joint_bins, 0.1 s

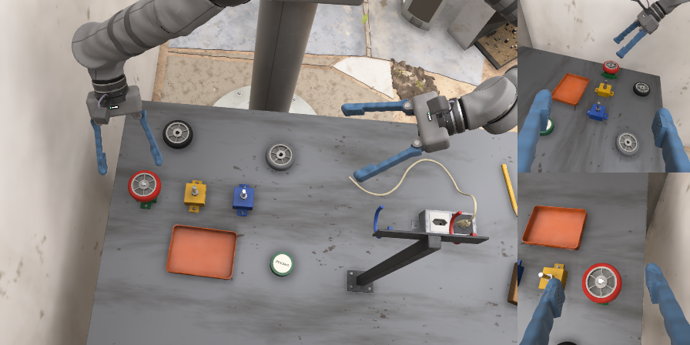R joints 123 -19 137 135 -33 -80 67, 478 -342 152, 59 15 -80, 22 -97 -1, 101. L joints 58 62 -51 118 -79 61 -59, 475 102 305, 12 -88 -45, -99 -11 -5, 124. Camera 855 -126 1130, -35 5 -93, -2 100 7

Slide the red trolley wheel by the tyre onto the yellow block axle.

126 128 130 127 131 128 126 208 128 128 128 128 128 128 128 255
